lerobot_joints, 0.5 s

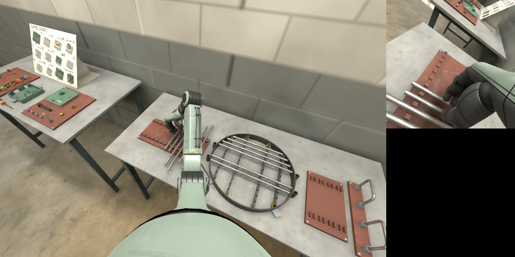R joints 3 35 84 24 -102 -50, 694 49 86, -8 -12 -99, 57 81 -15, 14, tips 19 39 149, 31 73 150, 8 73 150, -13 49 79. Torso joints 616. Head -3 49. Camera 108 -4 774, 66 -4 -75, -6 -100 0
{"j1.pos": 3.3, "j2.pos": 34.8, "j3.pos": 84.1, "j4.pos": 24.4, "j5.pos": -101.8, "j6.pos": -49.6, "grip.pos": 13, "thumb_x.pos": 19.2, "thumb_y.pos": 39.3, "thumb_z.pos": 149.0, "index_x.pos": 30.5, "index_y.pos": 72.8, "index_z.pos": 149.7, "middle_x.pos": 8.2, "middle_y.pos": 72.9, "middle_z.pos": 149.7, "ring_x.pos": -13.4, "ring_y.pos": 48.5, "ring_z.pos": 79.2, "t1.pos": 616.4, "pan.pos": -3.2, "tilt.pos": 48.7}

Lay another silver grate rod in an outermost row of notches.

{"j1.pos": 1.0, "j2.pos": 36.9, "j3.pos": 75.7, "j4.pos": 24.9, "j5.pos": -97.1, "j6.pos": -54.5, "grip.pos": 13, "thumb_x.pos": 19.2, "thumb_y.pos": 39.3, "thumb_z.pos": 149.0, "index_x.pos": 30.5, "index_y.pos": 72.9, "index_z.pos": 149.7, "middle_x.pos": 8.2, "middle_y.pos": 72.9, "middle_z.pos": 149.7, "ring_x.pos": -13.4, "ring_y.pos": 48.9, "ring_z.pos": 79.3, "t1.pos": 616.4, "pan.pos": -3.2, "tilt.pos": 48.7}
